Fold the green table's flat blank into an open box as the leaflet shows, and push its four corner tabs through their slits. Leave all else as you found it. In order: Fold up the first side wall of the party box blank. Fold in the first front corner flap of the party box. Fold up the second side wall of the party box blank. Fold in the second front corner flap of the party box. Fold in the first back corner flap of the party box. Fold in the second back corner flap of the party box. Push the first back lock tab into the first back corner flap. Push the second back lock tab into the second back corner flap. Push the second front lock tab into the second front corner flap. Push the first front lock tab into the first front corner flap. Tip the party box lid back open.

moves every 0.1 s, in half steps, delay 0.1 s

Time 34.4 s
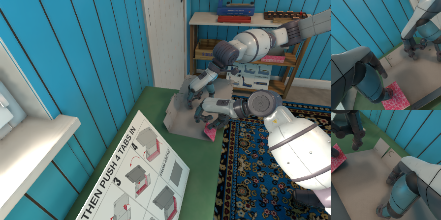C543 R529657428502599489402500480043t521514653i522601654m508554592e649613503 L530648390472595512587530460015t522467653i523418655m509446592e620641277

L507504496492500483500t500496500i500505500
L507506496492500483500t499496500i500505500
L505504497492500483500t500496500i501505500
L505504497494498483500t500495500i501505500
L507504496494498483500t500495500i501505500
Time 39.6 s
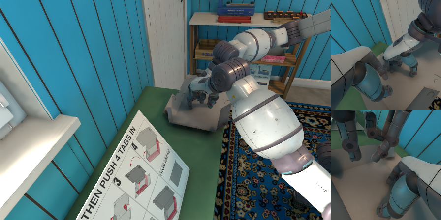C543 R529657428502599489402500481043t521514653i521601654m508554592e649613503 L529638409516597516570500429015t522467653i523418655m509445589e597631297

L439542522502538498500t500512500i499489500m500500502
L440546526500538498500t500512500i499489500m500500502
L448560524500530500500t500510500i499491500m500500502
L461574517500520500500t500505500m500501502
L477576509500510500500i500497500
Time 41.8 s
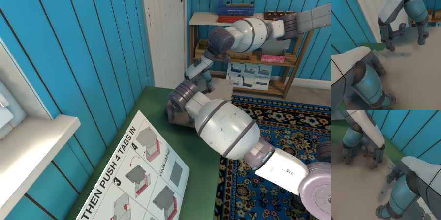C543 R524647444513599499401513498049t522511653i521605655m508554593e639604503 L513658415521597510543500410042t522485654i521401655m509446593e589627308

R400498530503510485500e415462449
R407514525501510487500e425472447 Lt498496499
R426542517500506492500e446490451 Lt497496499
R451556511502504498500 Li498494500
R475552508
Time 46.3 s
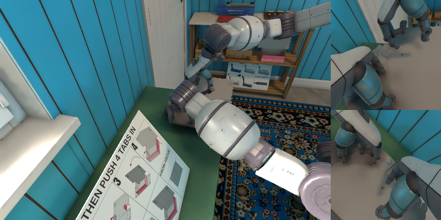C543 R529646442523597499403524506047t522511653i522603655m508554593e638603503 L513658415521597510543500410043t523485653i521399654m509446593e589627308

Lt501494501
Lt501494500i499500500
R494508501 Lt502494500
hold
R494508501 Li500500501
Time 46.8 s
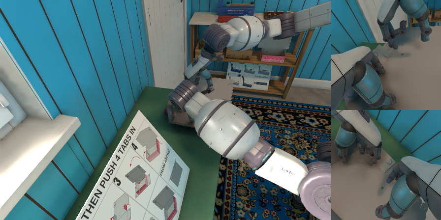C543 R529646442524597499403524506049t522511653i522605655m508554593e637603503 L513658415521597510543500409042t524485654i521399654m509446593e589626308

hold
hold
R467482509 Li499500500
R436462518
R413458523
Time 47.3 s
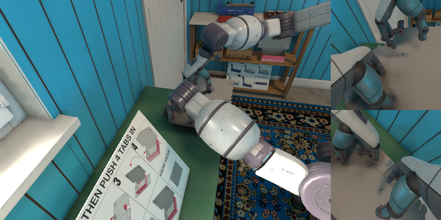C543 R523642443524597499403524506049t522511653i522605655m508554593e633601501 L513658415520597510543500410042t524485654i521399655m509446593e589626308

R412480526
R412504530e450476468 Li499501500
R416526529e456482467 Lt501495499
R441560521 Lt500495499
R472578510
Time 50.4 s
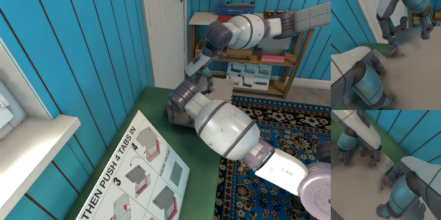C543 R531640441519598499402519506040t522517653i522601655m508554593e639602505 L513658415520597511543501410042t524485653i521400654m509446593e589627308

R540492495502500534500t500509500i501489500
R548498493502500536500t500505499i500494499m500500499 Lt499496501
R553502490502498536500t500498500i500498500m500500499
R555500488502498538500t500499500i500499500m500499500 Li500502501
R555502488502500538500t500501500i500497500m500500501
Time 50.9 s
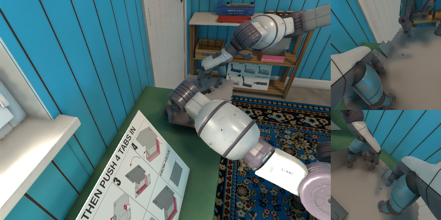C543 R542637439487599501401487506029t522523653i522592655m508554592e659607514 L513658415521597510543500410042t524485653i521400654m509446593e589627308

R553504488502500538500t501513498i502487498m500500497
R560510476502502534500t500502500i500499500m500501500e584530508
R575518461502508526500m500500501e572542492 Lt499496500
R585530448502514520500m500500502e561558472
R586544444502518516500e556570459 Li500501500
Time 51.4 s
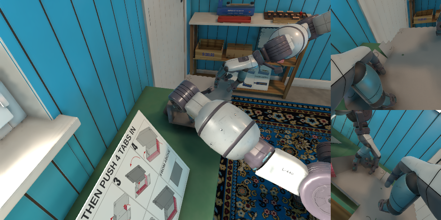C543 R559639431461592505409461511025t521527653i522589655m508554593e679617514 L513658415520597510543501410042t524485654i521400655m509446593e589627308

R568564454503514512500e552562458
R537590473e546546467
R508598492e534528478
R494580501e520518487
R481550506e503508493 Li500501500
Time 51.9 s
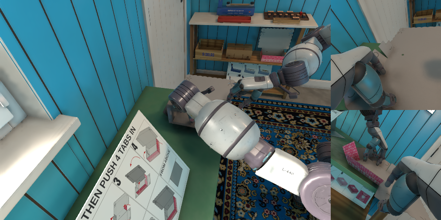C543 R568657425457590508412456516025t521526653i522589655m509554593e689628507 L513658415520597510543501410042t524485653i521400655m509446593e589627308

R470524511
R466500512
R473482508
R477468507 Li499501500
R475456508e473486508
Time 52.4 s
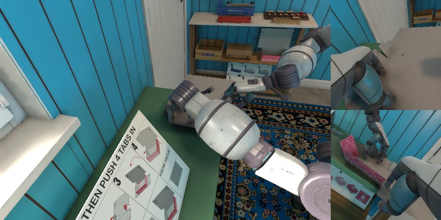C543 R562656427457590508412456516026t521525653i522589655m509554593e686627507 L513658415521597510543500410042t524485653i521400655m509446593e589627308

R466450512t500501500e465482510 Lt498496500
R454448516e459480509
R443456519e458482505
R433470523e457484501
R428492524e460488497
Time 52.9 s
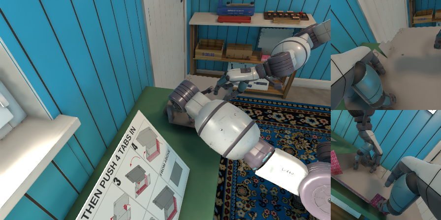C543 R551644431457590508412456516026t521526653i522589655m509554593e676623508 L513658415521597510543500410042t524485653i521400655m509446593e589627308

R428512524e466494493
R443520519e475500491 Li500501500
R470514511e489502496
Re498500498
hold
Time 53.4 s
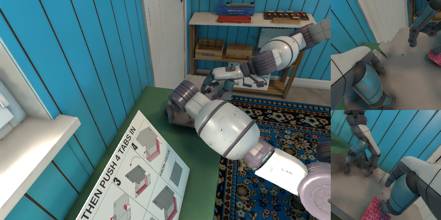C543 R540646435457590508412456516025t521526653i522589655m509554593e670622507 L513658415521597510543500410042t524485653i521399654m509446593e589627308

R496504501 Lt499497500
hold
R498506500499502496500t500503500i500496500
R504506501497504488500t500505500i500495500 Li500501500
R506506501494504483500i500495500
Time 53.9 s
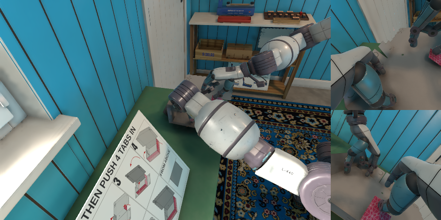C543 R541646435460591508410459517021t522529653i522587655m509554593e669622507 L513658415521597510543500410042t524485653i521399654m509446593e589627308

R508506500494506481500t500504500i501495500
R508506500495506479500t500504500i501495500
R508506500495506479500t500504500i501495500
R507506503496504480500t499504500i500495500
R507508503496504480500t499504500i500495500e480490500
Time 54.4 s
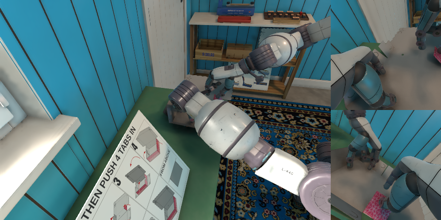C543 R545647434476597505406475523012t522534653i524579655m508554593e665621506 L513658415521597510543500410042t524485653i521399654m509446593e589627308

R507506503496506480500t500504500i500495500e477488499
R506506501495506479500t500504500i500495500
R508508500495506479500t500505500i501495500 Li500502501
R508508500495506479500t500505500i501494500
R508508500496506480500t500505500i501494500
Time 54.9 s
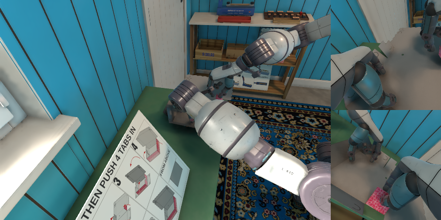C543 R549649434493600502404493528001t521541653i524572655m508554593e660619505 L513658415520597510543501410042t524485653i521400655m509446593e589627308

R507508503496504480500t500505500i501494500
R505508503497504484500t500505500i501495500 Li500501500
R500504502498502490500t500505500i500497500
Rt500505500
Rt500505498i500493498
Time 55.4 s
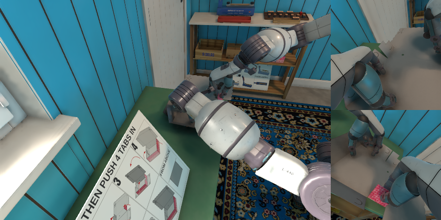C543 R551649434503600499405503530000t521547654i525566656m508554593e658619504 L513658415520597510543501410042t524485653i521400655m509446593e589627308

Rt501515494i503483493m500500497 Li500501500
Rt503525489i505474488m500499496
Rt503528488i505474488
Rm500500496
Rt503526489m500500496
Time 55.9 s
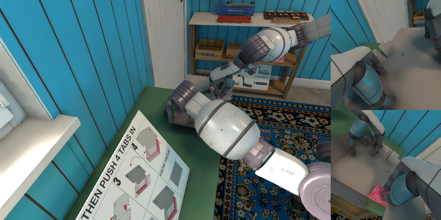C543 R551649434503600499405504531000t522548653i525563654m509554589e658619504 L513658415520597510543500410042t524485653i521400655m509446593e589627308

R493500497m500500496
R492498493502500500500m500500496
R488494482506500499500
R483490471512500497500m500500496
R480490457513498495500e441496466
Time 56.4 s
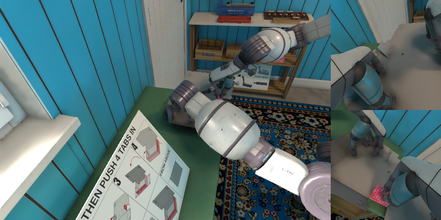C543 R550648432505600503405503531000t521548653i525563655m509554583e653619501 L513658415520597510543500410042t524485653i521400655m509446593e589627308

R478496448515498495500m500501497e433496458
R475504444517500494500e433500449
R475516444517500494500e440504442
R476526448517498494500m500501499e449504446
R480534457515498495500e459504452
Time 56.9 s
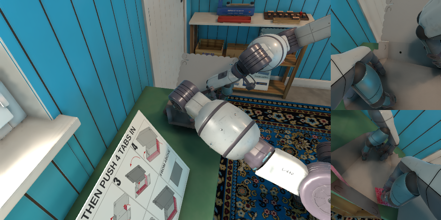C543 R546649419510598518405504532000t521549652i525564655m509555580e638619488 L513658415520597510543500410041t524484653i521400655m509446593e589627308

R484534467513498495500
R487530476510498498500 Lt498498500
R491536486506498499500
R493548495
R496552499
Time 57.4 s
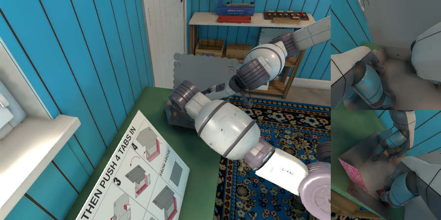C543 R544654414512596526405503532000t523549652i525564655m509556579e633620482 L513658415520597510543500410041t523484653i521399655m509446593e589627308

R496546501 Lt499499500
R496534501 Li501502500
Lt499500500
hold
L500510502t500504500i502499500
L500468502t500505500i502498500
L494426510500504500500t500506501i501498501
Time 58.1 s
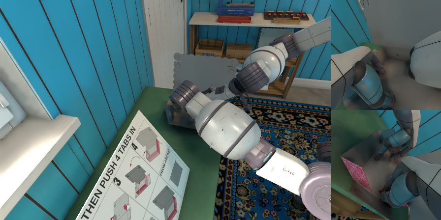C543 R544656414511596526405503532000t523548653i525564655m509556577e634621481 L513658415521597510543500410043t523485653i522399654m509446593e589627308

L482394520499512506500t499503500i499498500
L473412535499514504500t499500500
L455444547503508493500
L440484554508500480500t499499500
L431508556510492471500
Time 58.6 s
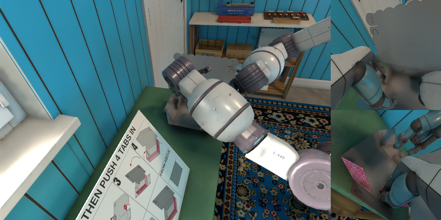C543 R544657414512596526405503532000t522548653i525563655m509556577e634621481 L507638422522597509537501407047t522488653i521396654m509446593e578615319

L434536552509490475500
L446560541505494487500
L469576525
L493572514
L518554500
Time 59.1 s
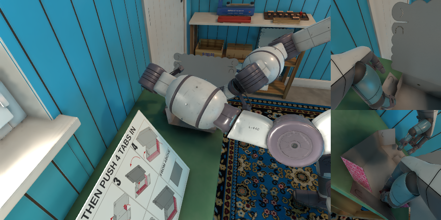C543 R544657414512596526405503532000t522548653i525563655m509556577e634621481 L496648433536592515541499409047t521488653i521396654m509446593e575609335

L537530490
L544506484e524540450
L545490482
L540486485
L530490489
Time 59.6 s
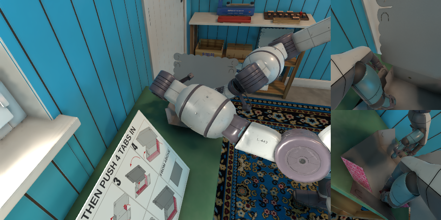C543 R544657414512596526405503532000t522548653i525563655m509556577e634621481 L506651430534593515541500409047t521488653i521396654m509446593e581618325

L523498493
L517502494
L513506495
hold
Li502506501
